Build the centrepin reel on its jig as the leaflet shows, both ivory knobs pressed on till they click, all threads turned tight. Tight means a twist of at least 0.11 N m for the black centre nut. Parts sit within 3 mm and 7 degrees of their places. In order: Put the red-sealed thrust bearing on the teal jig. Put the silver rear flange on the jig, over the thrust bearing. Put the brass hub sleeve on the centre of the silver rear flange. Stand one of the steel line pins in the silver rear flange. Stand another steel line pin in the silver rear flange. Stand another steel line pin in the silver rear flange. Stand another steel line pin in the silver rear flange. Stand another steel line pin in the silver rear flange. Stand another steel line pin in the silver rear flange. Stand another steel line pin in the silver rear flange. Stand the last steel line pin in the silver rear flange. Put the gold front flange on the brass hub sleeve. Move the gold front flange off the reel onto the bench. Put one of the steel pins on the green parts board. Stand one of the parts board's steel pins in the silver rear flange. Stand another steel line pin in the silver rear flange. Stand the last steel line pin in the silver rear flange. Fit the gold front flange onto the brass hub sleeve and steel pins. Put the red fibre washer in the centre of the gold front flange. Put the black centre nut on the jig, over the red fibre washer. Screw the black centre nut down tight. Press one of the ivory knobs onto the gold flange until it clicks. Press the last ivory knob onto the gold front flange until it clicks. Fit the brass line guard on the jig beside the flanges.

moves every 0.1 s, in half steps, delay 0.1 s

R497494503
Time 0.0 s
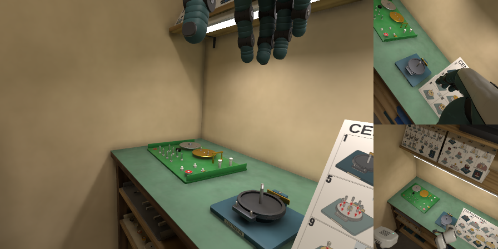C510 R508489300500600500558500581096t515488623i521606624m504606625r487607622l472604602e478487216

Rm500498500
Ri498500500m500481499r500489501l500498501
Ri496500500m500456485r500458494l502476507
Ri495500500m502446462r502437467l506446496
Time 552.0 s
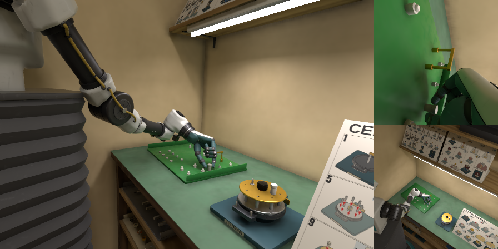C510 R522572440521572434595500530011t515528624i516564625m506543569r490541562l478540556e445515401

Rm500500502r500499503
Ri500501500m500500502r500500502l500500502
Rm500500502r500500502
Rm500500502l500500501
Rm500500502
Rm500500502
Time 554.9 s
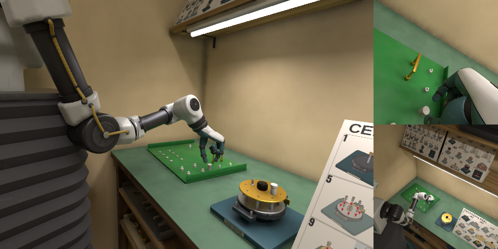C510 R524566438500600500595500530014t515526624i515568625m506543574r490540566l478539559e442528376

R494520501
R496524502
R496524502
R497518501
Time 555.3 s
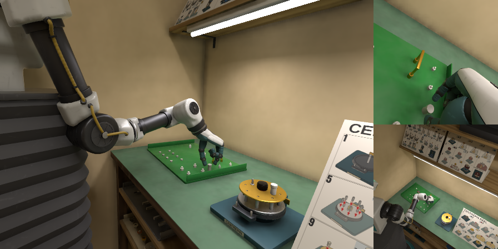C510 R523571438500600500595500530014t515526624i515568625m506543574r490540566l478539559e442528376

hold
hold
hold
Rt500505500i500495500
hold
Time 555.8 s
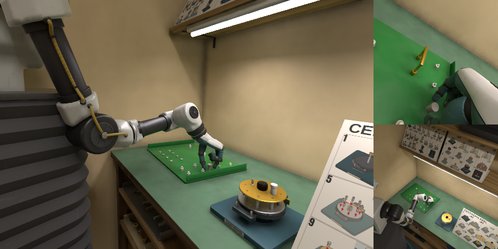C510 R523572438500600500595500530014t515527624i515567625m506543574r490540566l478539559e441528376

Rt500505500i500495500
Rt500505500i500495500
Rt500504500i500495500
Rt500505500i501495500
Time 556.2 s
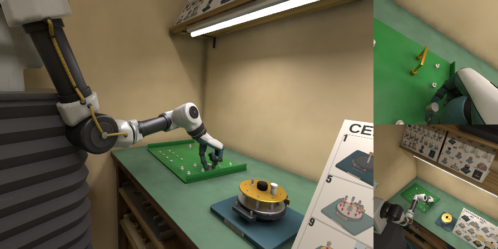C510 R523572438500600500595500530004t515533625i515561626m506543574r490540566l478539559e441528376

Rt500501500i500498500
Rt501505498i501495498m500500499r500500499
R497498501t501509497i501491497m500500497r500500497l501500497
Rt501512496i502489496
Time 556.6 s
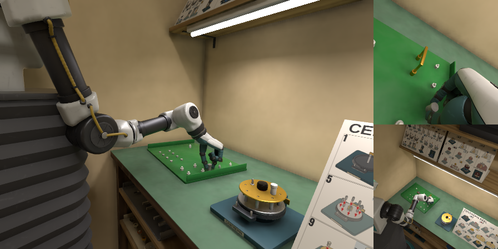C510 R523572438500600500595500530002t515534624i516559625m506543574r490540566l478539559e441528376

Rm500500497r500500497
Ri502489496m500500497r500500497l501501498
Rm500500497l501501498
Rm500500497r500500497l500500498
